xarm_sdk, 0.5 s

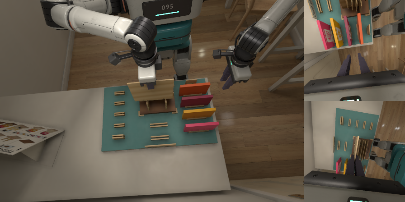R 463 -112 317, 0 0 -100, -100 6 0, 4. L 451 201 213, 1 0 -100, -100 6 -1, 29. Base. Camera 761 -97 888, -38 -3 -93, 12 99 -8
right.set_servo_cartesian([463.2, -111.6, 317.2, -179.9, 0.0, -93.4])
right.set_gripper_position(24)
left.set_servo_cartesian([451.2, 201.4, 213.2, -179.7, 0.0, -93.4])
left.set_gripper_position(192)
base.move(0.0, 0.0, 0.0)

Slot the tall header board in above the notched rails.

right.set_servo_cartesian([456.2, -99.3, 302.6, -180.2, 0.2, -93.3])
right.set_gripper_position(0)
left.set_servo_cartesian([451.1, 201.3, 213.2, -179.6, 0.0, -93.4])
base.move(-0.1, 0.0, 0.0)
